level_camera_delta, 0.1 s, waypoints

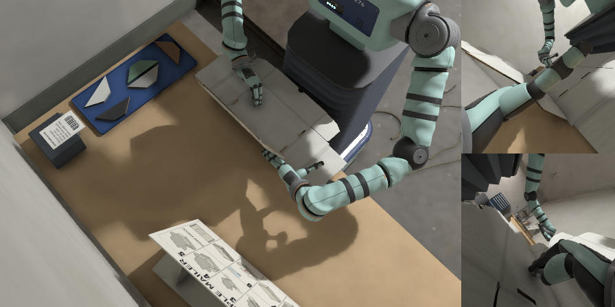R 95 1384 790, 17 79 -59, 35 -61 -71, 0, tips 9 41 101, 19 41 105, 2 45 107. L 168 1352 529, -3 94 33, 65 28 -71, 81, tips 102 -1 27, 10 -129 67, 4 -128 87. Base. Camera 2194, 1 92 40, 100 -1 0

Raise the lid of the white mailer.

R500510498501500500500t504499501i499496499m501493497 L510510516491508502500t500500500i514511517m500499498 B500500500
